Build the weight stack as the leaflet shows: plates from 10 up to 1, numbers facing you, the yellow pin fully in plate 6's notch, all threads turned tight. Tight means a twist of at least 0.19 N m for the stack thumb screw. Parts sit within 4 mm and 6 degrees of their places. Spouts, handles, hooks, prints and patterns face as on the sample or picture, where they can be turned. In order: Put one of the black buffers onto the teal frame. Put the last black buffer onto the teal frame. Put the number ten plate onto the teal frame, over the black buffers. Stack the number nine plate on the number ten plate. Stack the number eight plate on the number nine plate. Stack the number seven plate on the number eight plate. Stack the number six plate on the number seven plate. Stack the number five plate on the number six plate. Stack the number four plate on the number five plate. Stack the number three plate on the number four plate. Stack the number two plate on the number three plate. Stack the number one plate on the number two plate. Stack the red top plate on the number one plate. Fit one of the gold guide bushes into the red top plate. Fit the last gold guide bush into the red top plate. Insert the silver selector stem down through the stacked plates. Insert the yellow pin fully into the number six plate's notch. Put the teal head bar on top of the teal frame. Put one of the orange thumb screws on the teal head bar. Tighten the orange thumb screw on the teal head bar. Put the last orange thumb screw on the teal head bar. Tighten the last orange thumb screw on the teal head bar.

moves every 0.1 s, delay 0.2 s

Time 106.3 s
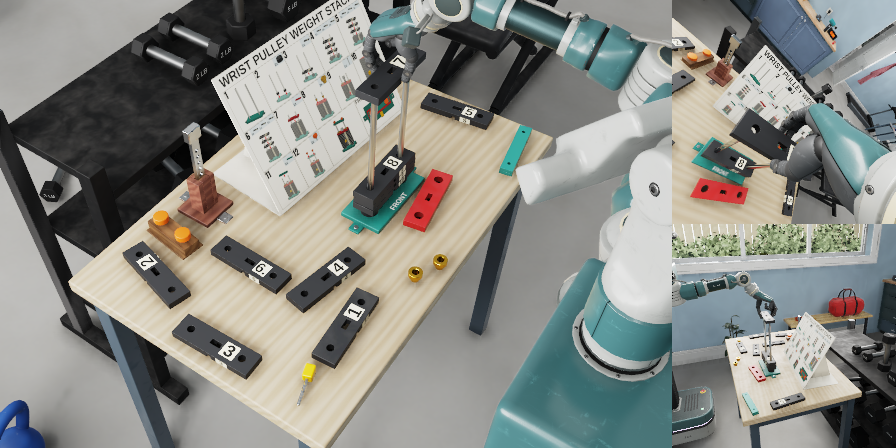C548 R521697514503599509418497556040t514518624i524573626m506573626r490543556l478542551e610658453

hold
hold
hold
hold
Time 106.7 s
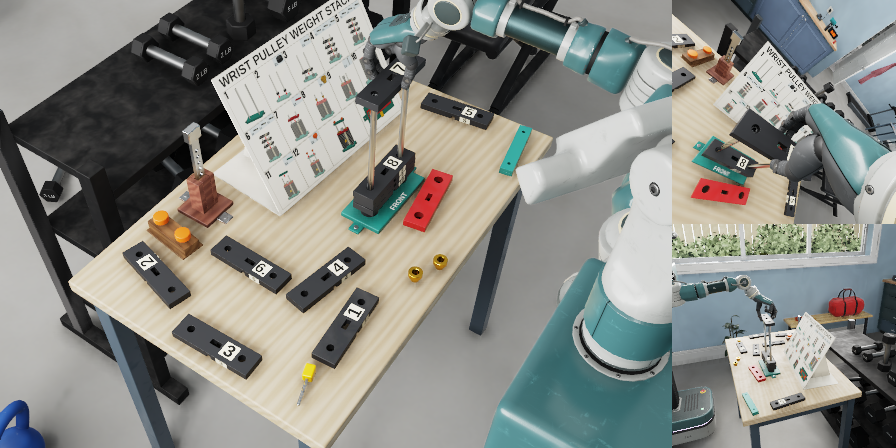C548 R521699514503599509418497557040t514518624i524573626m506573626r490543556l478542551e610658453

hold
R501496498
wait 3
R500507498
R500519498
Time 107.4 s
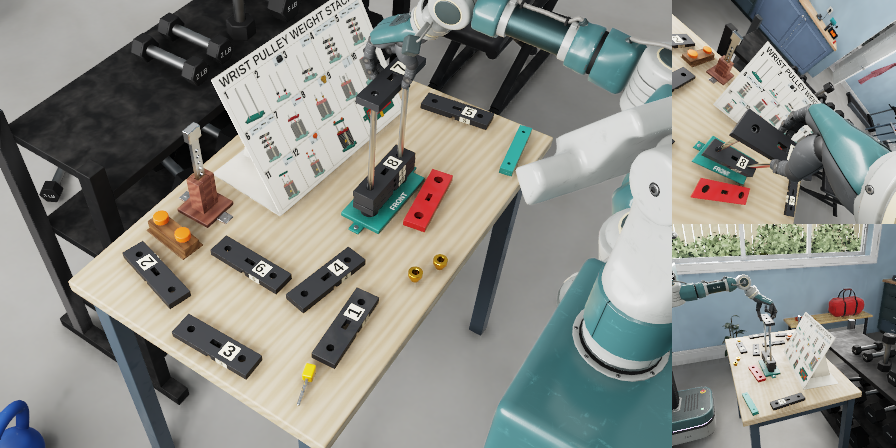C548 R521699514503599509418497557040t514518624i524573626m506573626r490543556l478542551e610658453

R500533498
R500539498500500500500
R500543498
R500543498
